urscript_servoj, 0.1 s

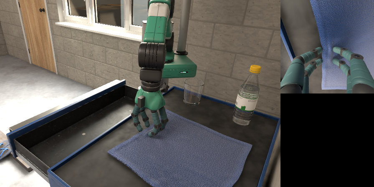R joints 17 51 68 0 60 -58, 640 -177 140, 0 0 -100, 75 66 0, 27, tips 18 -19 147, 18 23 146, -18 23 146, -18 -21 147. Torso joints 839. Camera 1226 -297 572, -88 13 -45, 14 99 2
servoj([0.2949, 0.8907, 1.1952, -0.0010, 1.0522, -1.0138])
rq_move(201)
set_thumb([0.018, -0.019, 0.147])
set_index([0.018, 0.023, 0.146])
set_middle([-0.018, 0.023, 0.146])
set_ring([-0.018, -0.021, 0.147])
set_torso([0.839])

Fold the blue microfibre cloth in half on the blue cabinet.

servoj([0.2946, 0.8947, 1.1938, -0.0047, 1.0535, -1.0112])
rq_move(219)
set_thumb([0.018, -0.013, 0.147])
set_index([0.018, 0.019, 0.147])
set_middle([-0.018, 0.018, 0.146])
set_ring([-0.018, -0.016, 0.147])
